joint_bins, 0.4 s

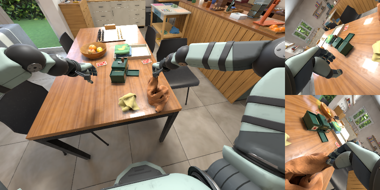R joints 137 29 36 98 30 -1 -34, 607 -177 903, 12 2 -99, 97 22 12, 0, tips 12 31 104, 18 42 105, 4 42 106, -11 39 102. L joints 125 44 75 101 59 5 -47, 578 168 961, 16 -5 -99, -95 28 -16, 38, tips 12 -14 105, 17 -64 105, 4 -65 106, -10 -64 102. Torso joints 583. Base. Head -10 50. Camera 130 -13 1312, 63 -11 -77, -17 -98 0

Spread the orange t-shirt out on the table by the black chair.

139 137 131 142 129 139 126 0 128 129 128 128 128 128 128 127 128 128 128 128 128 128 128 128 128 128 128 118 128 128 128 128 128 128 128 128 128 128 128 128 128 128 128 128 128 128
